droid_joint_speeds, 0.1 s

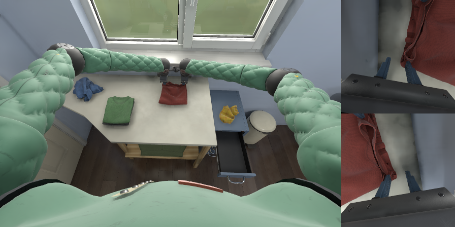R joints 64 25 -93 73 52 -59 -25, 928 -101 833, 34 -2 -94, 93 -10 34, 40. L joints 75 18 -111 70 63 -50 -28, 932 41 834, 34 -1 -94, -93 10 -34, 40. Torso joints 889. Base. Head 0 57. Camera 139 -1 1633, 53 0 -85, 0 -100 0

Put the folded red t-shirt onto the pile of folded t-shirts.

[0.07, 0.09, 0.04, 0.23, 0.01, -0.15, 0.06, 0.64, 0.10, 0.08, 0.04, 0.20, 0.00, -0.13, 0.05, 0.63, -0.001, 0.000, 0.000, 0.00, 0.00, 0.00]
